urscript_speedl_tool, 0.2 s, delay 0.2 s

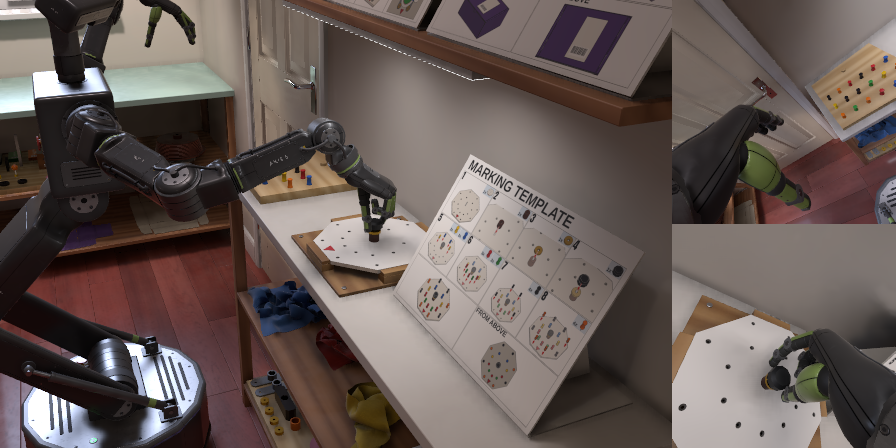R 81 610 1310, -1 100 -1, 100 1 6, 8, tips -4 31 125, 33 63 125, 6 45 70, -10 42 62, -22 41 56. L -446 342 1885, 0 100 0, -92 0 -38, 96, tips 15 12 123, 21 -106 124, 4 -106 125, -13 -107 122, -28 -104 102. Base. Camera 685, 0 42 91, 100 0 0

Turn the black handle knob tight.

speedl(in_tool([0.000, 0.000, 0.000, 0.00, 0.00, 0.00]), a=5) # right
rq_move(255) # right
set_thumb([0.010, -0.005, 0.002]) # right
set_index([0.000, 0.000, 0.000]) # right
set_middle([0.000, 0.000, 0.000]) # right
set_ring([0.000, 0.000, 0.000]) # right
set_little([0.000, 0.000, 0.000]) # right
speedl(in_tool([0.000, 0.000, 0.000, 0.00, 0.00, 0.00]), a=5) # left
rq_move(0) # left
set_thumb([0.000, 0.000, 0.000]) # left
set_index([0.000, 0.000, 0.000]) # left
set_middle([0.000, 0.000, 0.000]) # left
set_ring([0.000, 0.000, 0.000]) # left
set_little([0.000, 0.000, 0.000]) # left
set_base([0.000, 0.000, 0.00])
